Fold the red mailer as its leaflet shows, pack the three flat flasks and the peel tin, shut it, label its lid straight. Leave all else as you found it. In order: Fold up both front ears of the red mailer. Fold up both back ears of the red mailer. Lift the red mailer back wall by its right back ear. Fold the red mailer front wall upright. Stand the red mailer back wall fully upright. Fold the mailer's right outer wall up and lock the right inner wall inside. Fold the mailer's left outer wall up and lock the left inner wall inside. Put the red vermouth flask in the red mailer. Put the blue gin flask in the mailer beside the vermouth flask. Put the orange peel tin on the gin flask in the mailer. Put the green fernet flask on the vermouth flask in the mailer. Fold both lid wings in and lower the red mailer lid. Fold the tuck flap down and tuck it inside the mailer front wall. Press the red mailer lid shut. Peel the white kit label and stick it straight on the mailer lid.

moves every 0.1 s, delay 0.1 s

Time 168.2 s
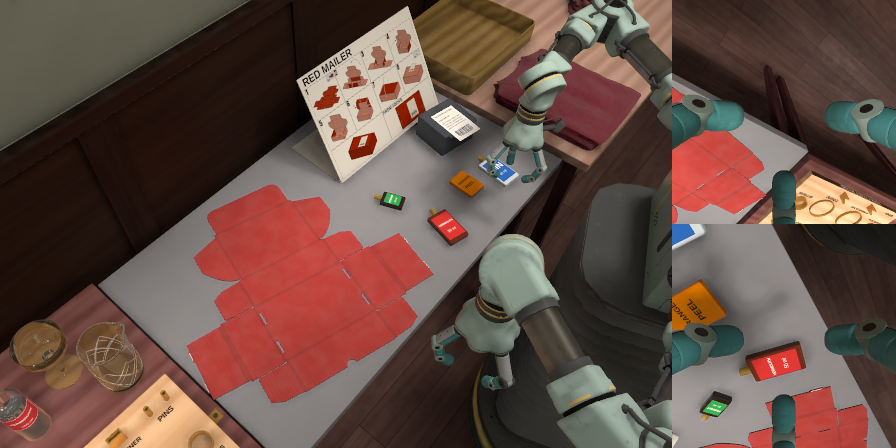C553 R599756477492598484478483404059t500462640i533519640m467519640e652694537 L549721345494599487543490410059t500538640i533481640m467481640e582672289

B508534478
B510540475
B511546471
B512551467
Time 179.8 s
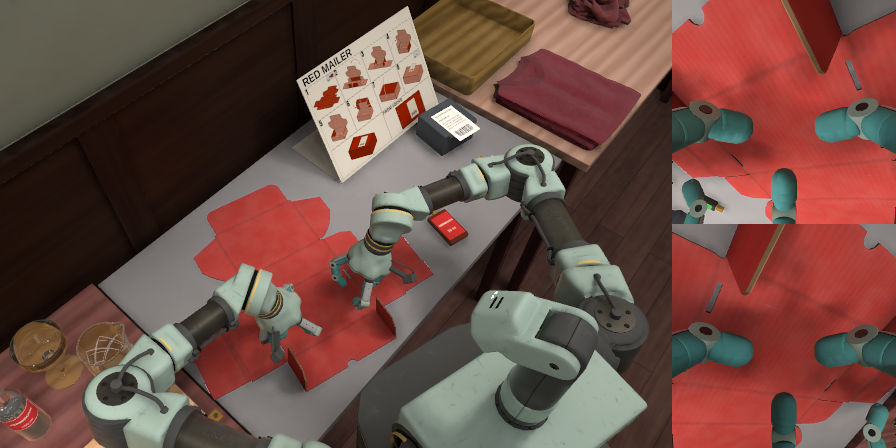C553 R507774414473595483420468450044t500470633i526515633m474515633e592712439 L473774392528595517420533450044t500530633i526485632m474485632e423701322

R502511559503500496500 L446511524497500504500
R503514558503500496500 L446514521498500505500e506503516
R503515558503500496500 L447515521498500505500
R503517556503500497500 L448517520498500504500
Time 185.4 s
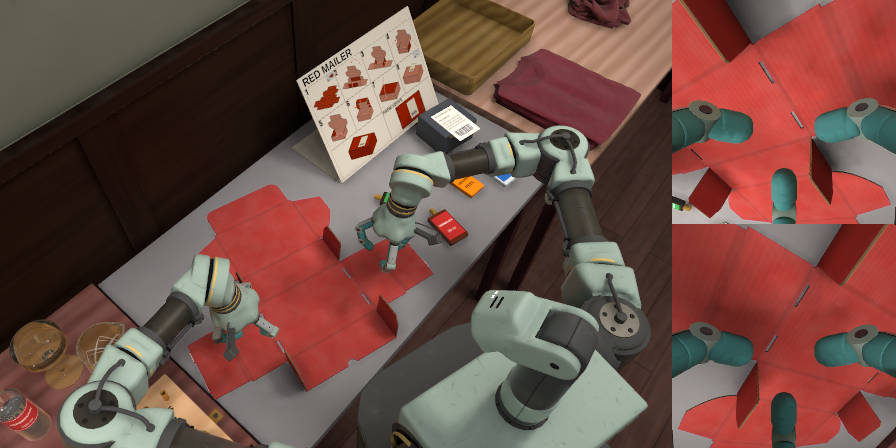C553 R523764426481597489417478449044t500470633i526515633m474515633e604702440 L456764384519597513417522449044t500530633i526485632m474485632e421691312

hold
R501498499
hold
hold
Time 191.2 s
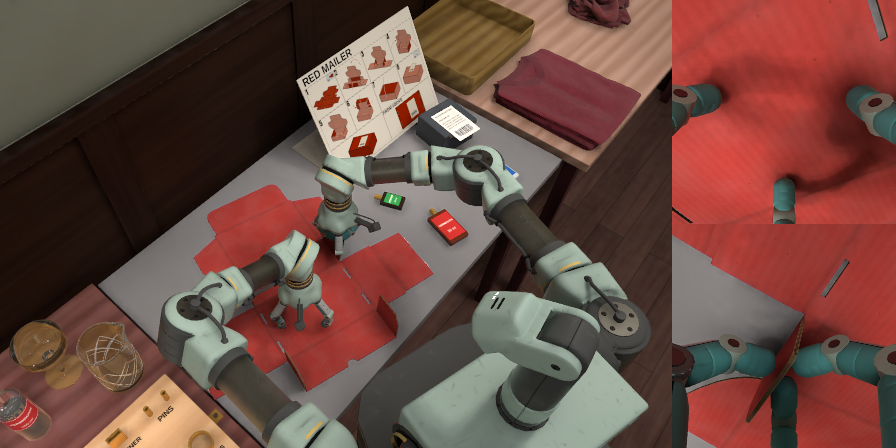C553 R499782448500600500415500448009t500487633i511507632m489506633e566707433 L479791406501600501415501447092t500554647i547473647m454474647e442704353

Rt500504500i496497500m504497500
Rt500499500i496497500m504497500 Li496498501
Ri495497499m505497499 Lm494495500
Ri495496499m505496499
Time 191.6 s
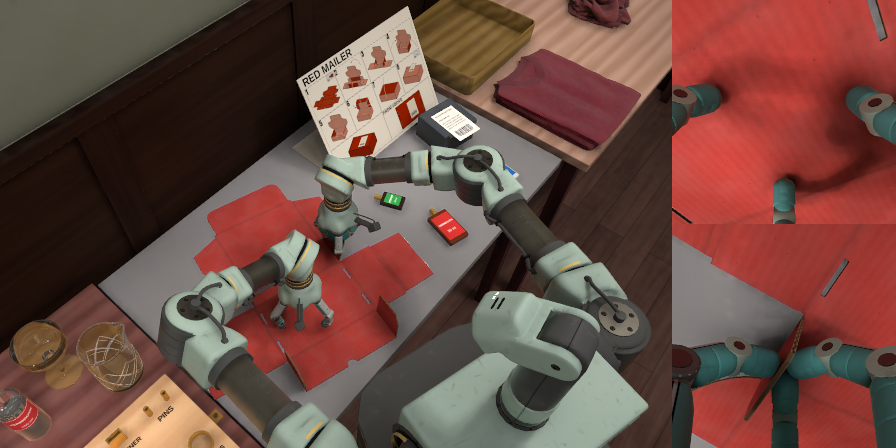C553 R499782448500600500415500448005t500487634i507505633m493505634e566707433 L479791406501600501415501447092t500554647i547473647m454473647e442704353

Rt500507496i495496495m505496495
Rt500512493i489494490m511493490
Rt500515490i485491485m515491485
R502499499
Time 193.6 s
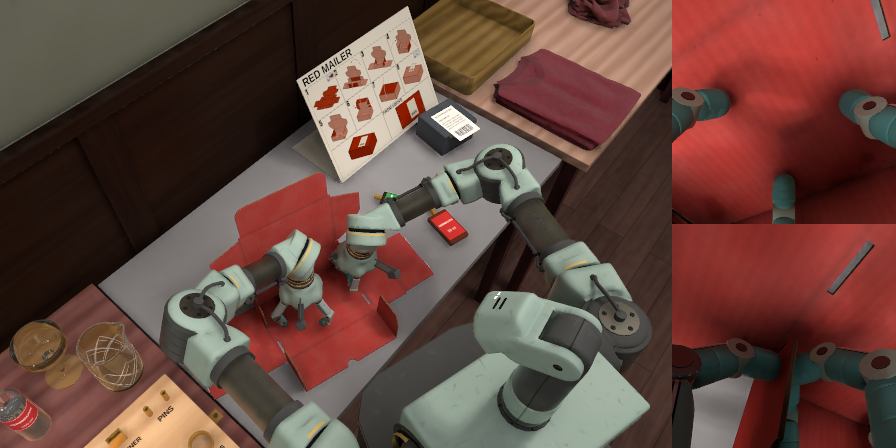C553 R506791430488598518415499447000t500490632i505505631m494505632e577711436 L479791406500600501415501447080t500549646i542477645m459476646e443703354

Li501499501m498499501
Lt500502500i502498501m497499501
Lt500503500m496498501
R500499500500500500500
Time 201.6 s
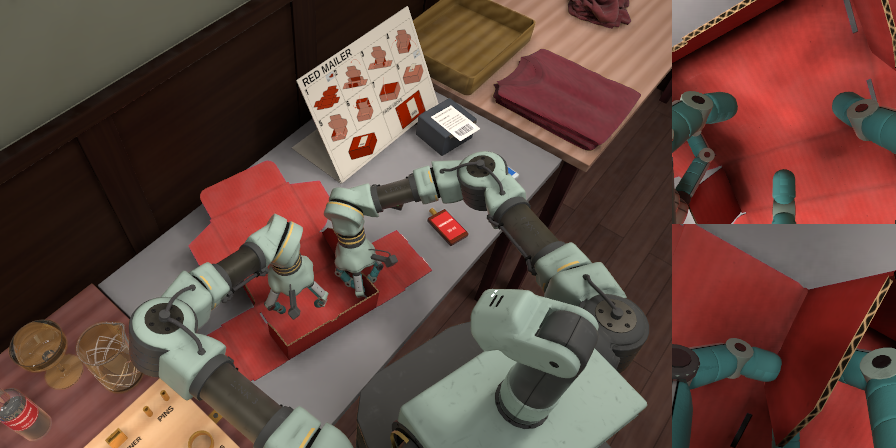C553 R512792421516595474415500448001t500489631i506505632m495505631e570713434 L477771405510599508421513439073t500545647i539478647m462478647e435694343

L502499500500500500500
hold
L501499499
R501499499
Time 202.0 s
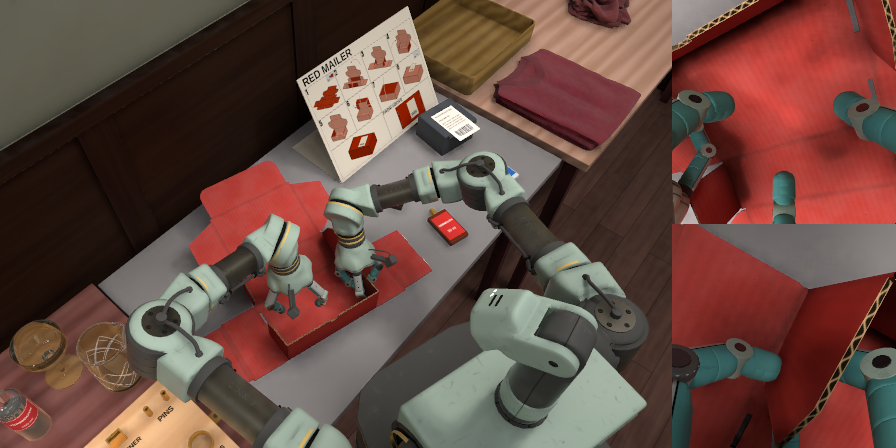C553 R512792421516595474415500448000t500490631i506505632m495505631e570713434 L478771405511599508422514439074t500545647i539477647m461478647e435694343

hold
R501499499
hold
hold
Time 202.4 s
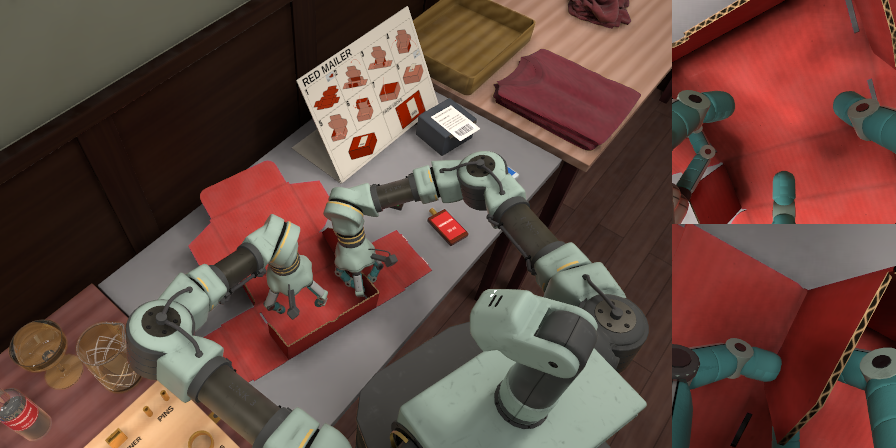C553 R512791421516595474415500448000t500490631i506505632m495505631e570713434 L478771405511599508422514439074t500545647i539477647m461478647e435694343

R501503498 L500495499501499498500
R501505498501500500500 L499490498503496495500
L494478494508491487500
R502503497 L490469490512485479500
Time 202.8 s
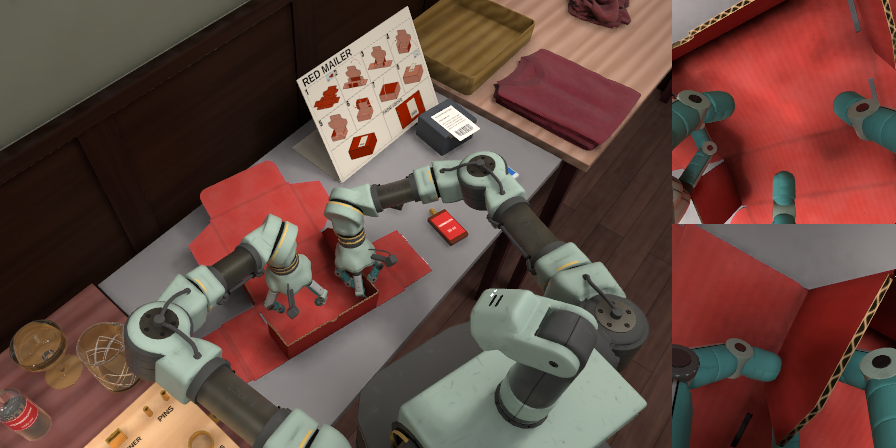C553 R512792421516595474415500448000t500490631i506505632m495505631e570713434 L477769405514598511424518437074t500545647i539477647m461478647e431694339

L486466487514482473500
L487470487513482470500
L487480488512483468500
L488489489511484467500
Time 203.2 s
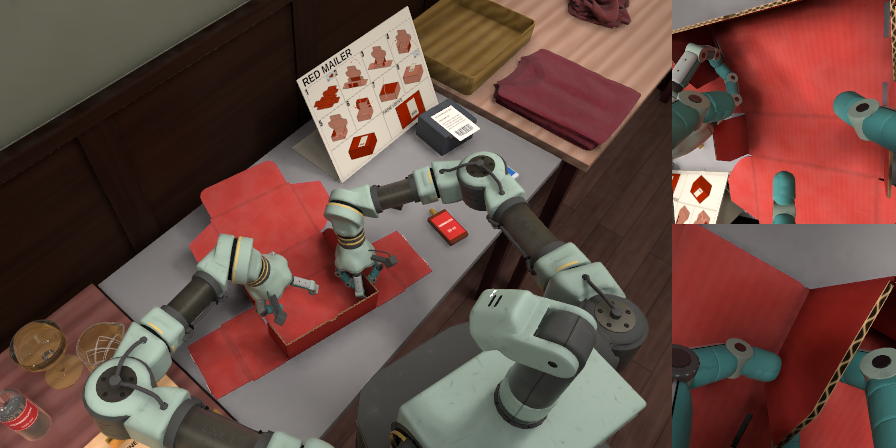C553 R512792420516595474415500448000t500490631i506505632m495505631e570713434 L473757402542585532451551429074t500545647i539477647m461478647e421704315

L488495489510485466500
L488497490509487465500
L488498490507489465500
L489500490506490465500
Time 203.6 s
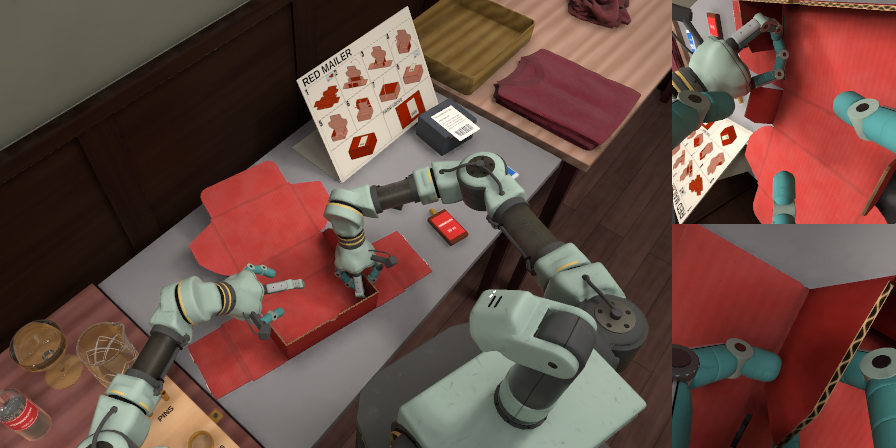C553 R512792420516595474415500448000t500490631i506505632m495505631e570713434 L469755398566556551493572431074t500545647i539477647m461478647e419720297

L492506492505493471500
L495514494505496478500
L499521497504498489500
L501526498503500496500
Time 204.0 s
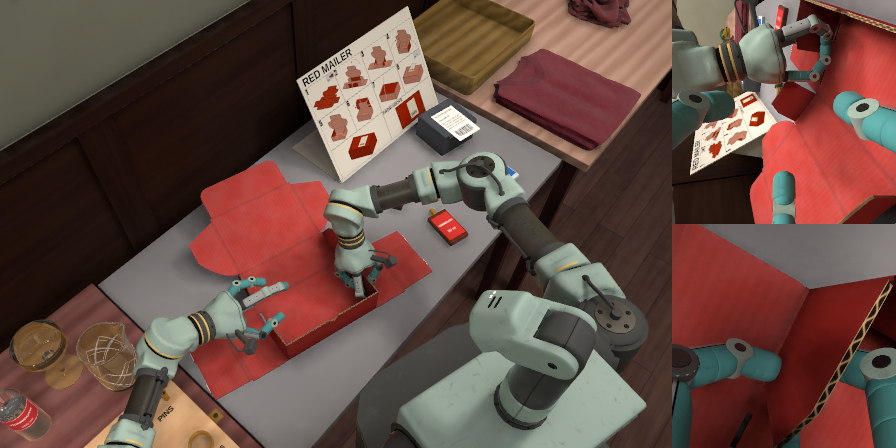C553 R512792420516595474415500448000t500490631i506505632m495505631e570713434 L466759396576527559525573436074t500545647i539477647m461478647e422732291

L503523499502501501500
L503518499502501501500
L502511499
L502507499501500501500
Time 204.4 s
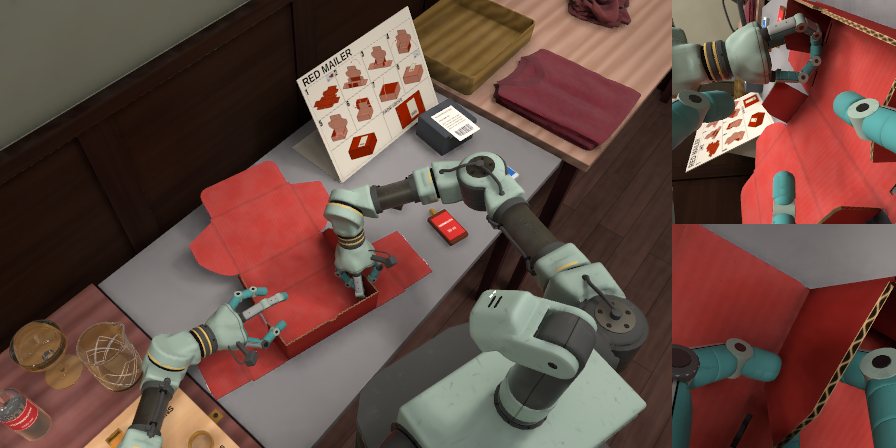C553 R512792421516595474415500448000t500490631i506505632m495505631e570713434 L466765396576525560524574438073t500544647i539477647m461478647e424736291

hold
Lt500506501
Lt500508501
R501500499 Lt500509501
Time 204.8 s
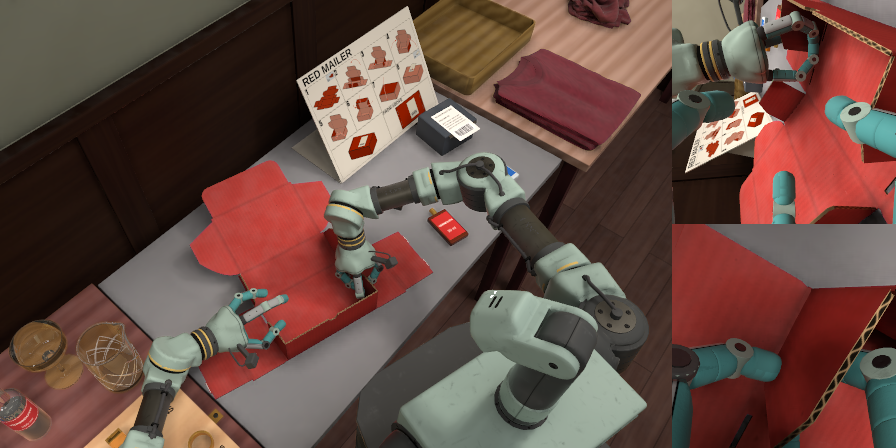C553 R512793420516595474415500448000t500490631i506505632m495505631e570714434 L466766396576525560524575438071t500540646i539477647m461478647e424736291

Lt500510500
Rt500508495i489493491m510493491 L502503499t500511500
Rt500503498i496497497m504497497 Lt500512500
Rt500499500i501500500m499500500 Lt500513501
Rt500498500i502501500m498501500 Lt500513501
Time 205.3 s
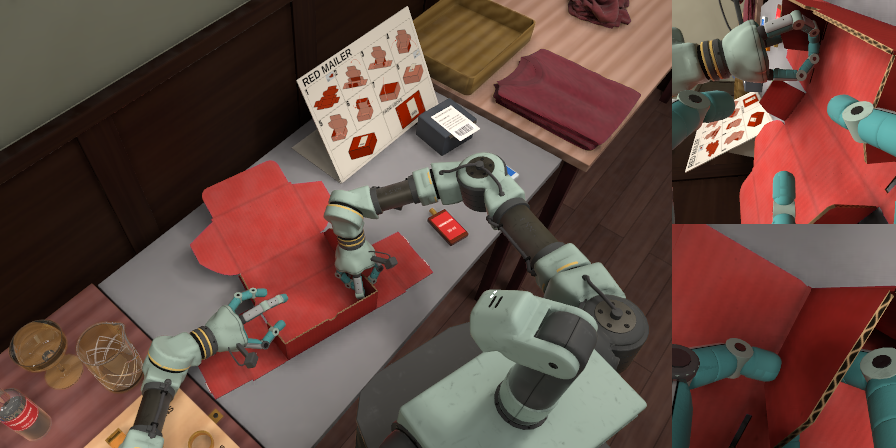C553 R512793420516595474415500448002t500489631i507505632m494505632e570714434 L466766396576525560524575438072t500542646i539477647m461478647e424736292

Rt500496500i503502500m497502500 Lt500514501
Rt500496500i503502500m496502500 Lt500514500
Rt500490501i509505500m490505501 Lt500514500
Rt500493501i509505500 Lt500514500
Rt500496501m492503500 Lt500514500
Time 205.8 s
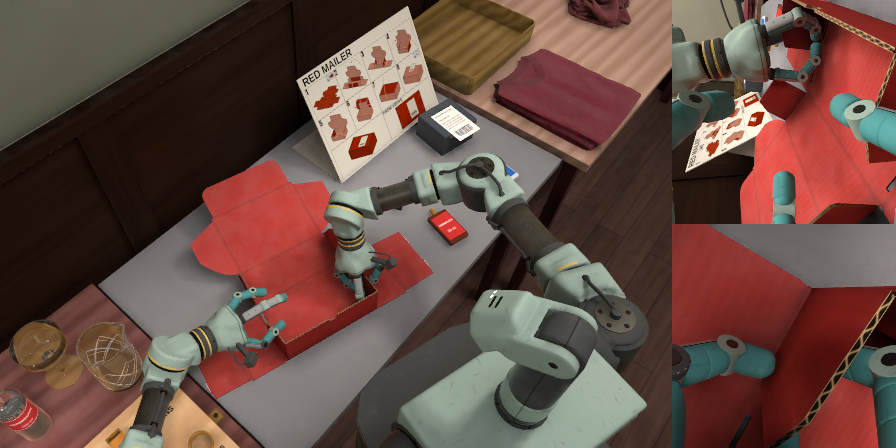C553 R512793420516595474415500448016t500481632i512508632m488508632e570714434 L465766396576526560523575438073t500543647i539477647m461478647e424736292

Rm496501500 Lt500515500
R501498501
R499496505502499502500
R496493511505499503500 Lt500516500
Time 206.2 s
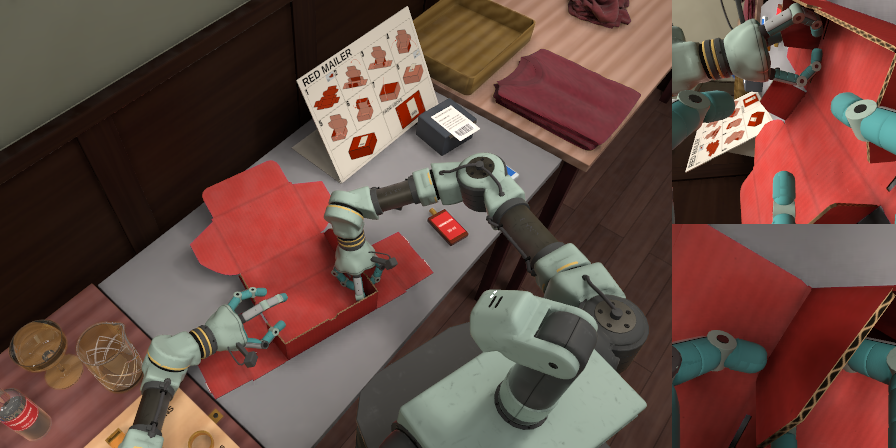C553 R512793421515596475415500447025t500479632i518511632m482510632e570713434 L465766396576526560523575438073t500544647i539477647m461478647e424736292

R492489518508499505500 L504505498
R489486524510500507500
R487484529511500508500 Lt500516499
R487483530512499508500
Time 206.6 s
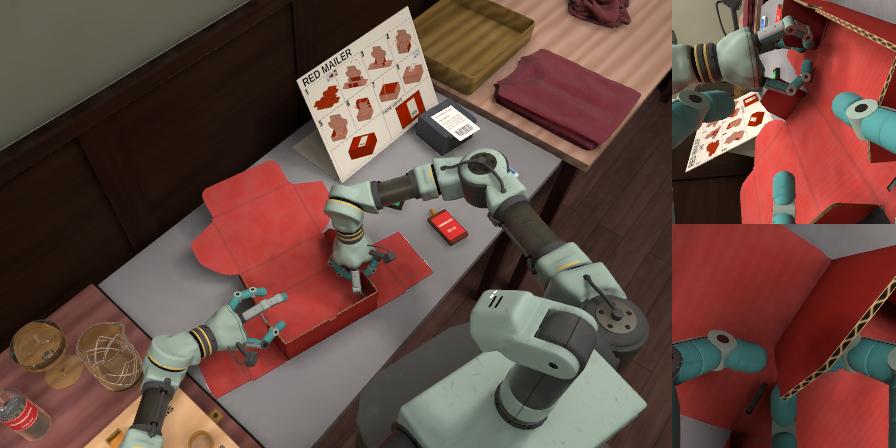C553 R509789428509598485415500447025t500479632i518511632m482510632e571709435 L465766396576526560523575438074t500545647i539477647m461478647e424736292

R487483530512499508500
R487484528512499508500
R490487523510500506500
R492490517507499505500
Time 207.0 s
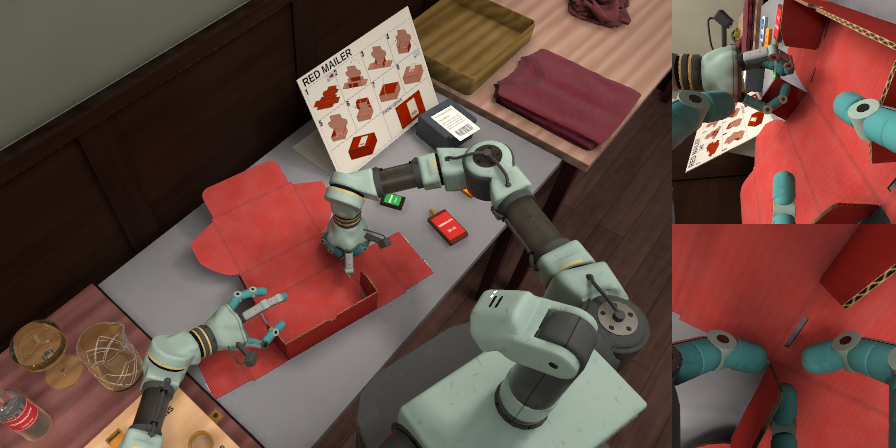C553 R503783441499600501416500446025t500479632i518511632m482510632e572705435 L465765396576526560523575438074t500545646i539477647m461478647e424736292

R496494510504500503500 Lt500516500
R499497504
hold
hold
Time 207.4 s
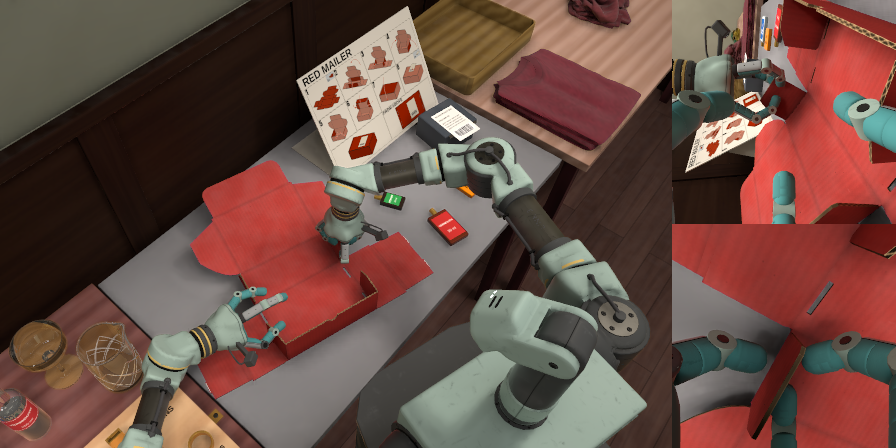C553 R502782443497600505416500446025t500479632i518511632m482510632e572705435 L465765396576526560523575438075t500546646i539477647m461478647e424736292

hold
hold
R502499499
R503499499
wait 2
Lt500515500
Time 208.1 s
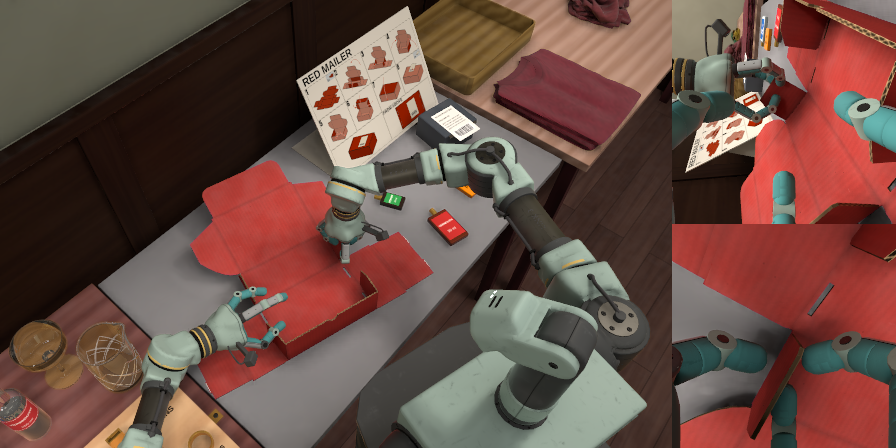C553 R502782443497600505416500446025t500479632i518511632m482510632e572705435 L465765396576526560523575438075t500546646i539477647m461478647e424736292

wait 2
Rt500506500i497497500m504498500
hold
Ri496497500
Rt500504500i496498500m504498500
Rt500503500i496498500m504498500
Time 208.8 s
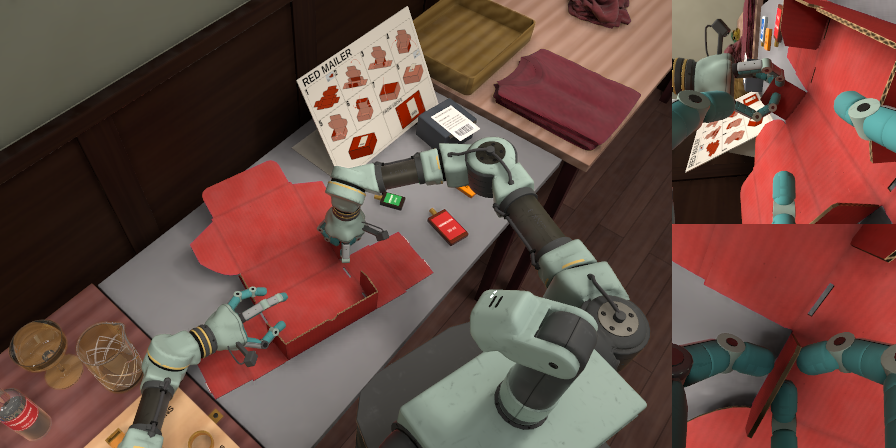C553 R502782443497600505416500446016t500485632i514508632m486508632e572705435 L465765396576526560523575438075t500546647i539477647m461478647e424736292

Rt500503500i496498500m504498500
Rt500504500i496498500m504497500
Rt500504500i496498500m504497500
Rt500499500i496498500m504497500 Lt500514500
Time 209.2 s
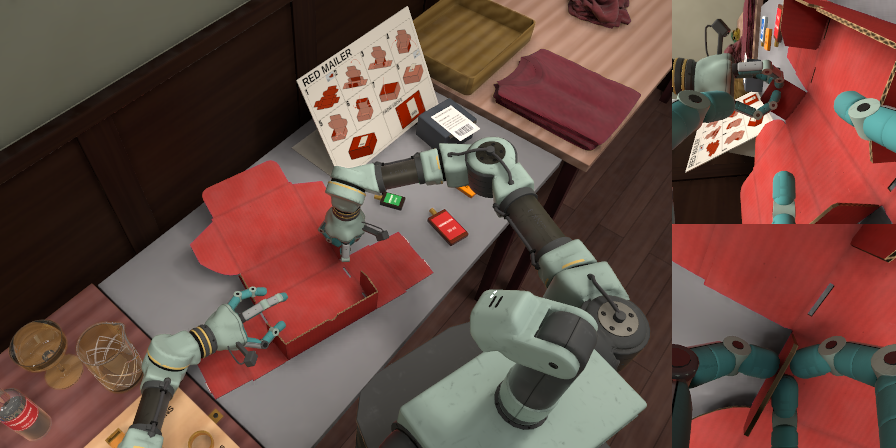C553 R502782443497600505416500446008t500489633i510506632m490507633e572705435 L465765396576526560523575438075t500546647i539477647m461478647e424736292

Ri501500500m505496499
Ri501500500m505496499
Rt500501499i500499500m501498499
Rt500506497i493496496m505496495
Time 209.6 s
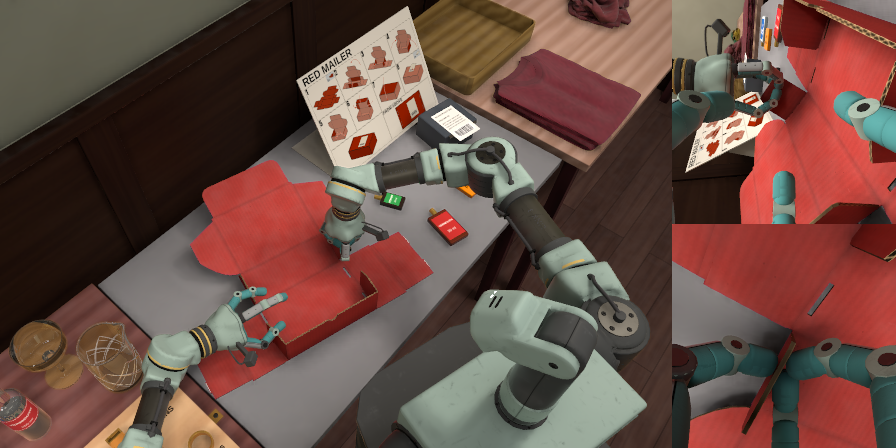C553 R502782443497600505416500446006t500486633i509506633m494505633e572705435 L465765396576526560523575438075t500546647i539477647m461478647e424736292

Rt500511493i487492490m510493489
Rt500513491i485491487m514490486
hold
R502500499
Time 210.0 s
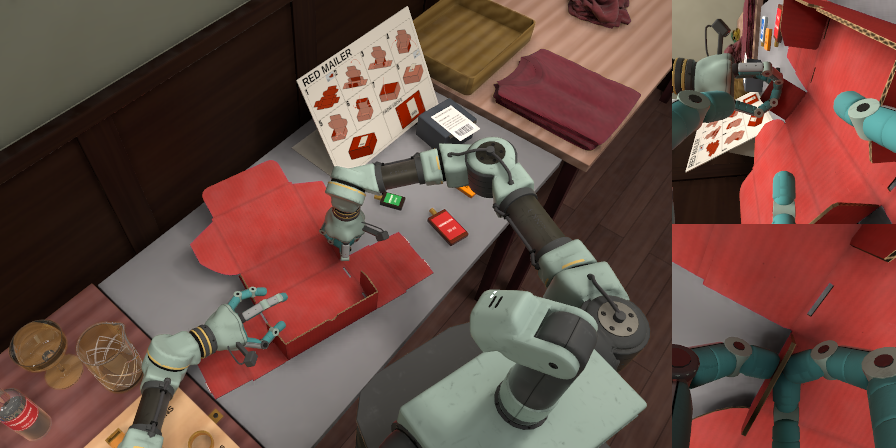C553 R502782443496600505416500446001t500489632i506505631m495505632e572705435 L465765396576526560523575438075t500546647i539477647m461478647e424736292

R504502499t500512492
R506503495501501500500
R508506490503501501500
R508508484504501502500
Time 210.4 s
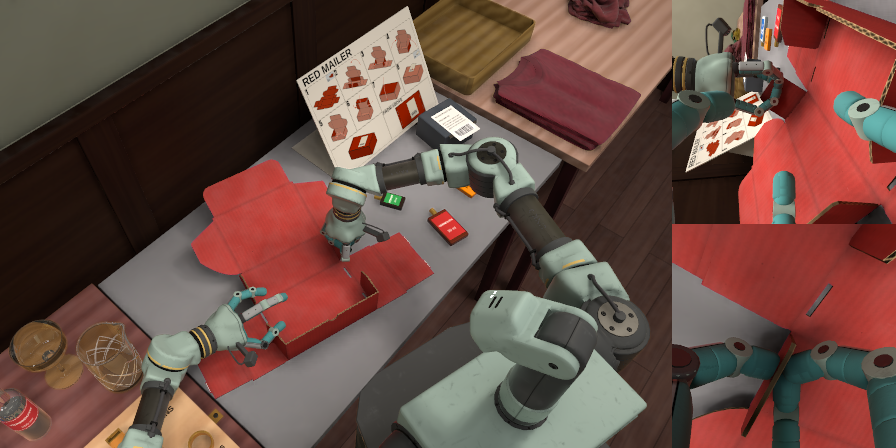C553 R503782442495600506415500447001t500489632i506505631m495505631e574705436 L465765396576526560523575438075t500546647i539477647m461478647e424736292

R508510481504500502500
R507513480504500502500i488491489m513491489
R507516482504500502500
R507518484504500502500i487491489
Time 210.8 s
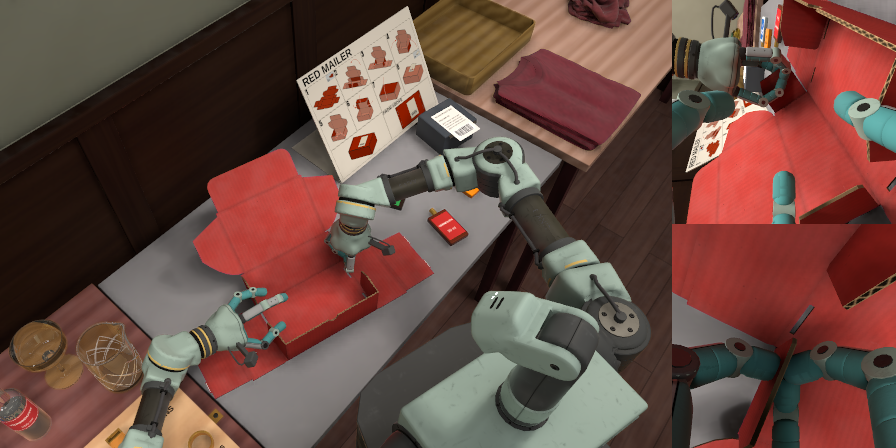C553 R505785435492599512415500447001t500489632i506504631m495505631e577706437 L466765396576526560523575438075t500546647i539477647m461478647e424736292

R507519486504500502500
R506518489504500502500
R505516492503500502500
R504511495
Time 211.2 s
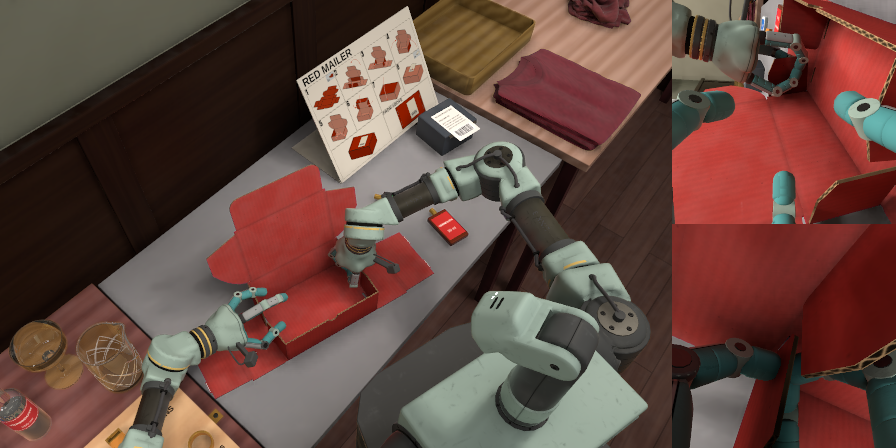C553 R506790431489598517415500447000t500489632i506504631m495504631e578710437 L465766396576526560523575438075t500546647i539477647m461478647e424736292

R503507497501500501500 Lt500513501
Rm513491488
R502502499 Lt500513500
hold
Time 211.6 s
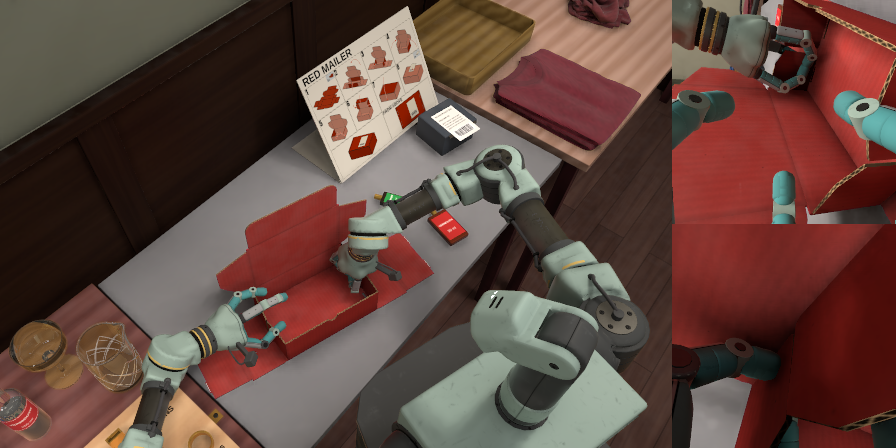C553 R507792430488597519415500447000t500489632i505504631m494504631e578711437 L466766396576526560523575438074t500546647i539477647m461478647e424736292

hold
L503507499498499499500
L502508500495499496500
L501510501492498493500
L500511501489497491500
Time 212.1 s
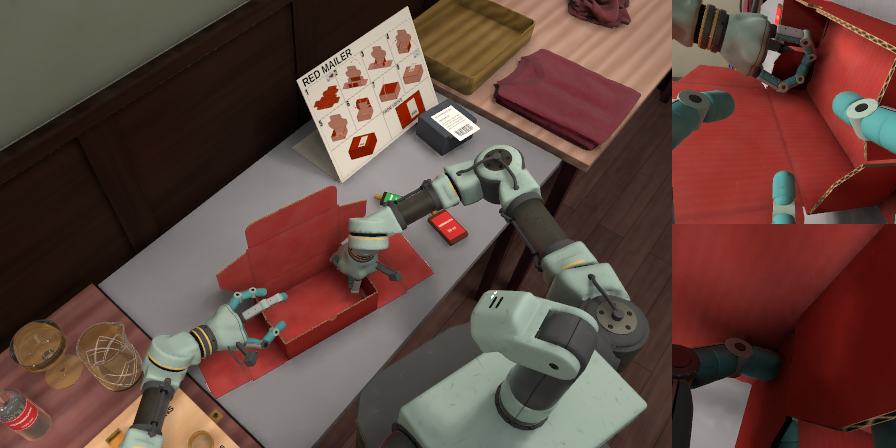C553 R507792430488597519416500447000t500489632i505504631m494504631e578711437 L465766396576526559526571435074t500545647i539477647m461478647e424736293

L500512501487497490500
L500512501486497490500
L500512501488497491500t500516499
L501511500492497494500
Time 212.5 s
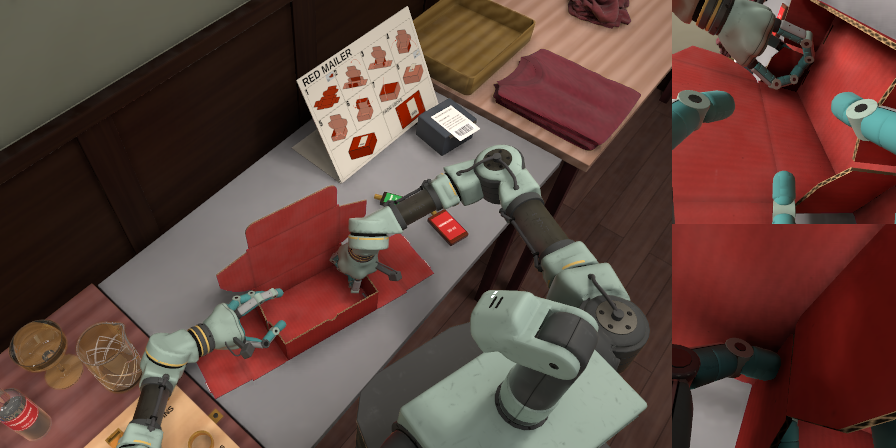C553 R507792430488597519416500447000t500489632i505504631m494504631e578711437 L464768398577526558537555426073t500544647i539477647m461478647e424736296

L502509499496498497500
hold
Lm497500500
Lt500514500m496501500
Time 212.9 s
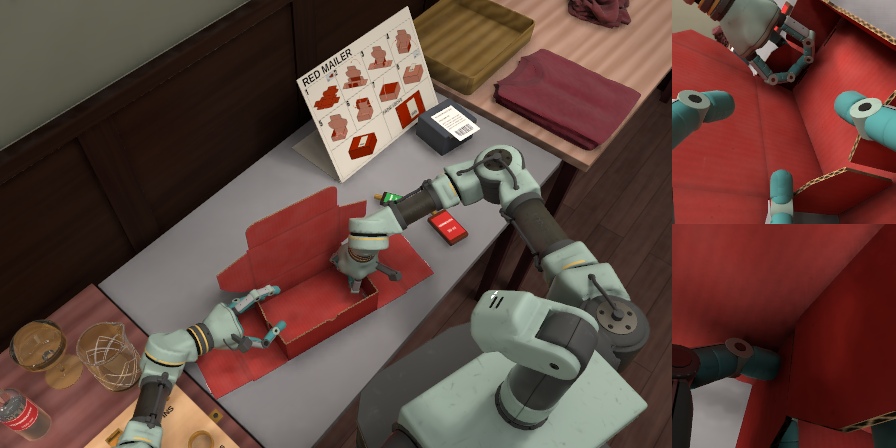C553 R507792430488597519416500446000t500489632i505504631m494504631e578711437 L464769398577525558542549424074t500547646i539477647m464477647e424736296

Lm495501500
R501499500500500500500
Lm494501500
Lt500513501m493501500
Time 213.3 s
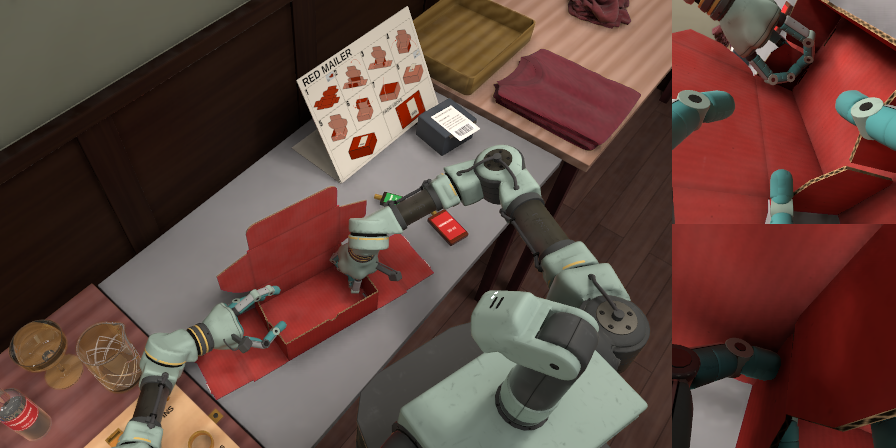C553 R507792430488597519416500446000t500489632i505504631m494504631e578711437 L464769398577525558542549424074t500547646i539477647m464476647e424736296

Lt500512501
R501499500 Lm493502500
Lt500511500m492502500
hold
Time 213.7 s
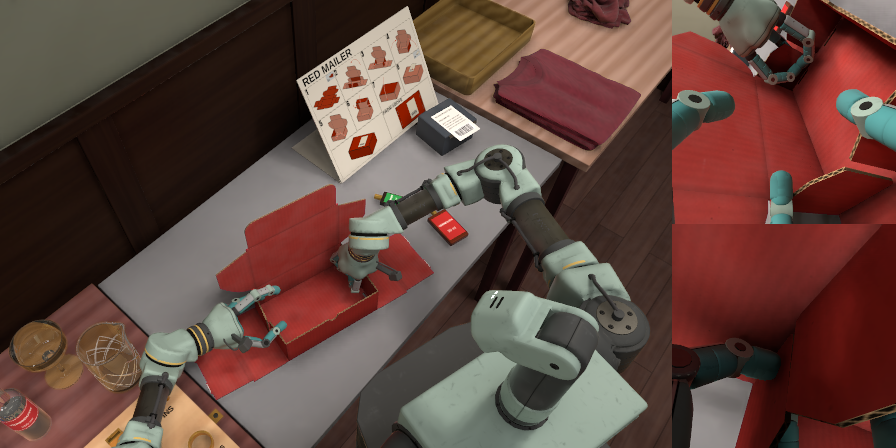C553 R507792430487597519416500446000t500489632i505504631m494504631e578711437 L464769398577525558541550424076t500548647i539477647m463476646e424736296

Lt500510500m492503500
Ri489492488m512491488 Lm492503500
Rt500506496i494495494m506495494 Lt500509500m491504500
Rt500501500i501499500m499499500
Rt500499500i504501500m497501500 L503508497t500508500
Rt500497500i505501500m495501500 Lm491504500
Rt500496500i505502500m495502500 Lm490505500
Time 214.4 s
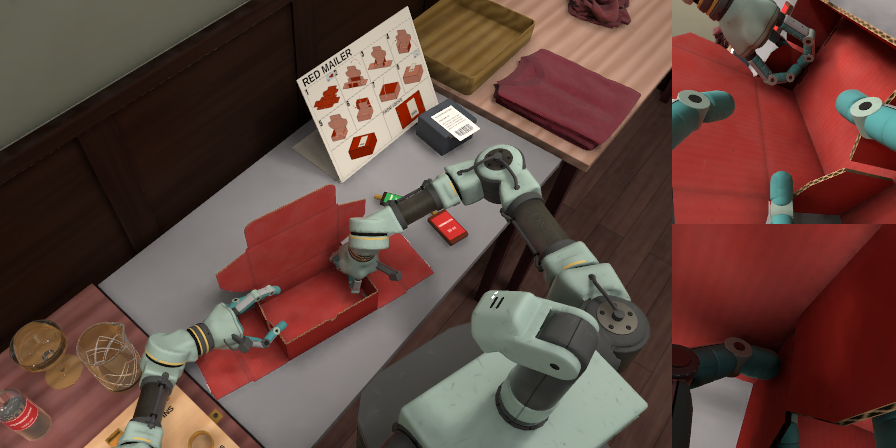C553 R507792431488597519416500446005t500488632i508505631m492505631e578711437 L464769398577525558541550424075t500547647i539477647m462476646e424736296

Rt500492500i509504500m491504500 Lt500508500
Ri508504501m492504501 Lt500507500
Rt500497500
Lm489505500
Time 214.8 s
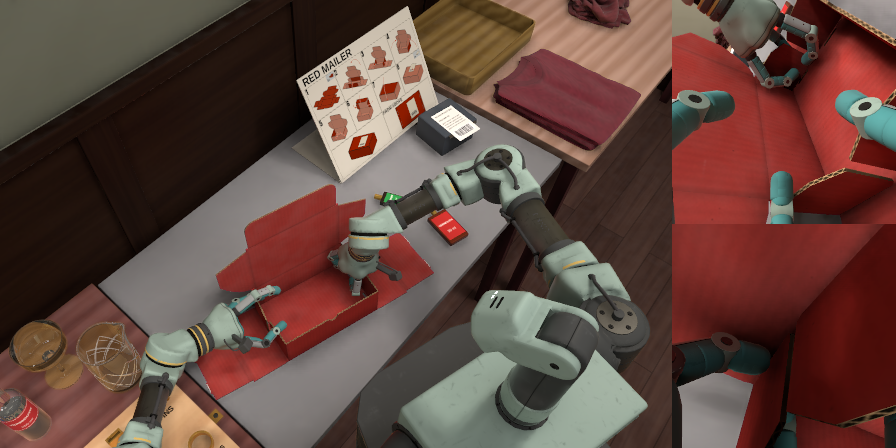C553 R507792431488597519416500446022t500481632i516509632m484509632e578711437 L464769398577525558541551424075t500547647i539477647m462476646e424736296

Ri501501501 Lt500507500m489506500
R501496500i500500501m500500501
R501490500500500499500
R502479500i499500500 Lt500506500m488506500
R502465499i499500500m501500500
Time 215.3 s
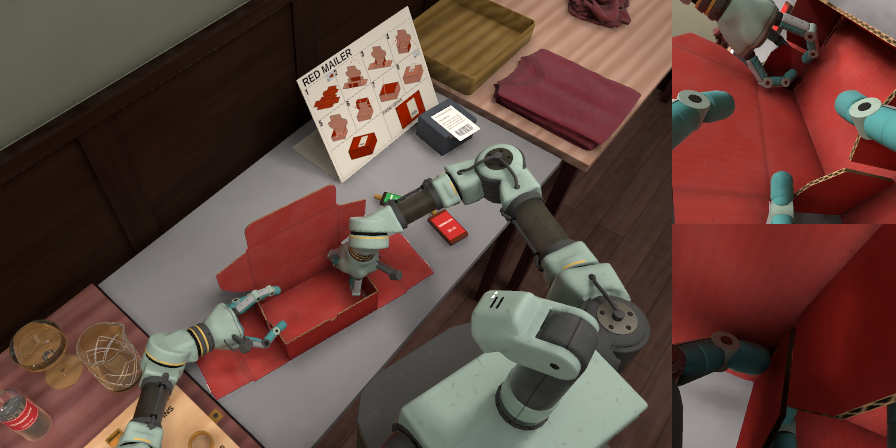C553 R507790431488598519415500447022t500481632i517510633m483510633e578709437 L464769398577525559541551424075t500546647i539477647m462476646e424736296

R506456501498500500500 Lm488506500
R513454504496500500500 Lm487506500
R525461509493500500500 Lt500506500
R537471515491500501500 Lm487506500
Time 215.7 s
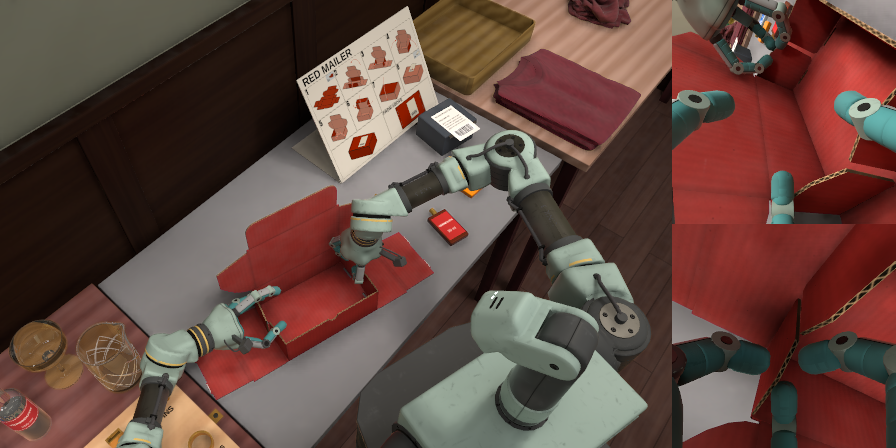C553 R510775431488598516416499447022t500481632i517510632m484510633e585699438 L464769398577525559541551424074t500546647i539477647m462477647e424736295

R546480518488500501500
R549486519488500500500 Lm486506500
R544489517489500500500
R534492513491499500500e533497499
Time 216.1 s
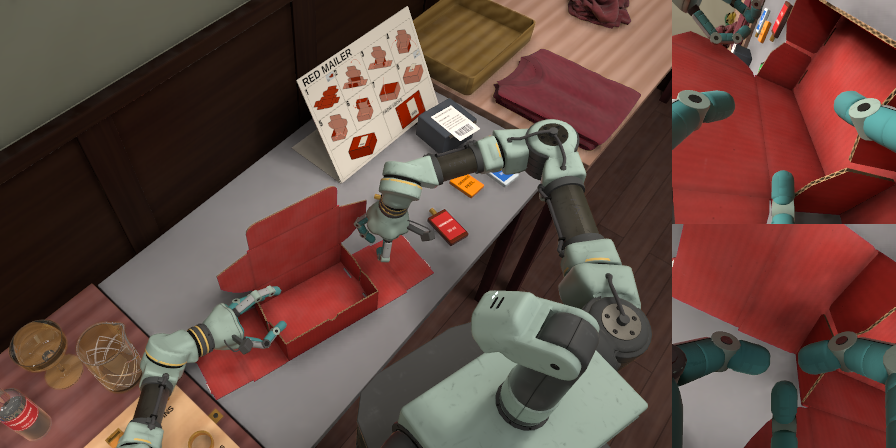C553 R528767438487599500416489447022t500481632i516510632m484510633e605698440 L464769398577525559541551424074t500546646i539477647m462477647e424736295

R522495508494499500500
R510497504497500500500 L502508498498501499500m486506499
Lt500505500
Lm486506499
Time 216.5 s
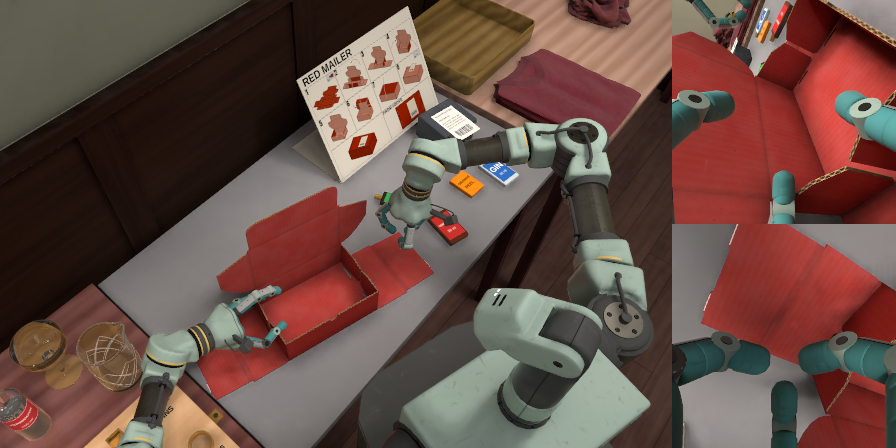C553 R534766440487599495416486448022t500481632i516510632m484510633e611697439 L464769398577525558541551424075t500546646i539477647m461477647e424735296

R500499499
hold
R502500500t500492501i507504500m493504500
R504504501t500489501i510505500m490505500 Lm485506500
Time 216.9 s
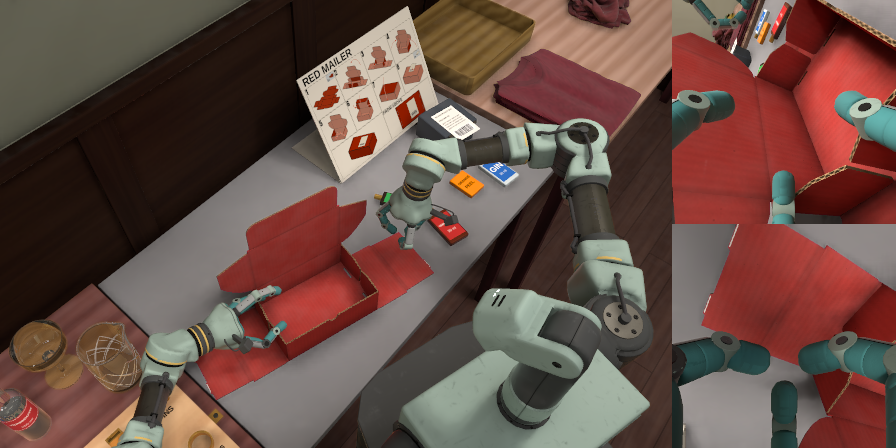C553 R534766440487599495416486448022t500481632i517510632m484510633e611697439 L464769398577525558540551424075t500546646i539477647m462478647e424735296

R507509503499500501500m491505500 Lt500504501m485506499
R510514504498500502500i505503500
R514519506497500503500
R516523507496500503500 Lm484506499
